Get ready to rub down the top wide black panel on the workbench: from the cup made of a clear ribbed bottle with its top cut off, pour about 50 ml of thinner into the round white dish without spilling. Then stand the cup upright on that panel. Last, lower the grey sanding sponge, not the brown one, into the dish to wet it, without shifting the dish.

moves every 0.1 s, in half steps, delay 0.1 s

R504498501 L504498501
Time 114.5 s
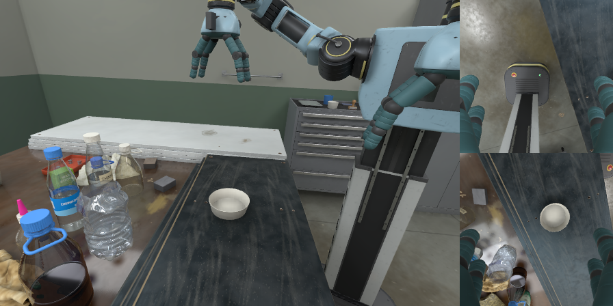C523 R494509394500600500589500454112t519434631i519566631m481566631r481434631e531464461 L564522314500600500411500546112t519566631i519434631m481434631r481566631e640475315

R504502501 L504502501
R504510501e498512498 L504510501e496512503
R502522502e498524498 L504522501e496526503
R502534502e498540498 L502536500e496540503
R502548502e498548498 L502548500e496550503
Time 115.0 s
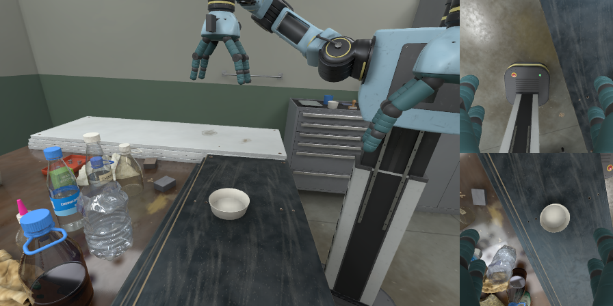C523 R495510394500600500589500454112t519434631i519566631m481566631r481434631e531465461 L564523315500600500411500546112t519566631i519434631m481434631r481566631e640476315

R504560499e498556500 L502560502e498556500
R504564499e498558500 L504566501e498560498
R504560501e498558500 L504562501e498560500
R504556501e498556498 L504556501e498558500
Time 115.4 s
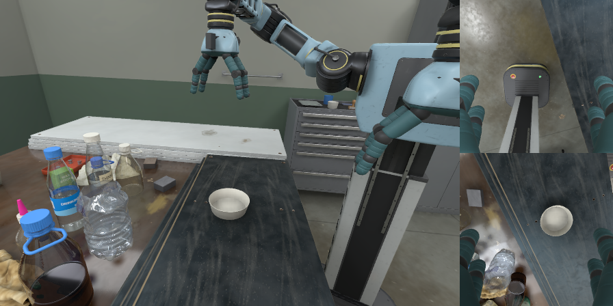C523 R494520394500600500589500454112t519434631i519566631m481566631r481434631e531474461 L564533315500600500411500546112t519566631i519434631m481434631r481566631e640485315

R504554501e498554498 L504554501e498556500
R502552502e498552498 L504552501e498554502
R502548502e498554498 L504550501e498552502
R502550502e498554498 L504550499e496554503
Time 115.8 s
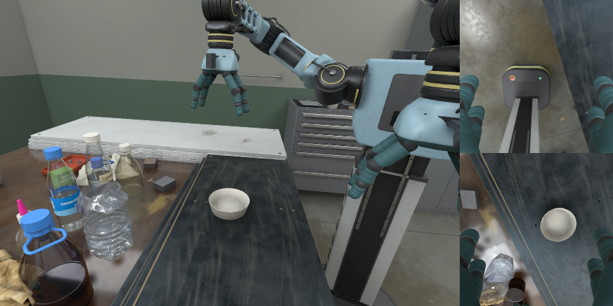C523 R495529394500600500589500454112t519434631i519566631m481566631r481434631e531483461 L564542315500600500411500546112t519566631i519434631m481434631r481566631e640494314

R504548501e498554498 L502550500e496554503
R504552499e498554498 L502552502e496554503
R504552499e498554498 L502552502e498554502
R502554502e498554498 L504552501e498554502
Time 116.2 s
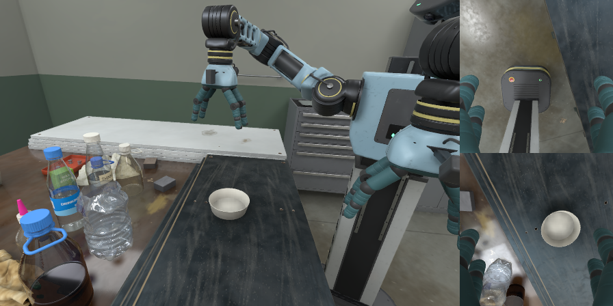C523 R495538394500600500589500454112t519434631i519566631m481566631r481434631e531491461 L564551314500600500411500546112t519566631i519434631m481434631r481566631e640503314

R502552502e498554498 L504552501e498554502
R502552502e498554498 L504552501e498556500
R504548501e498552498 L502550502e498554502
R504548501e498552498 L502550500e498552502
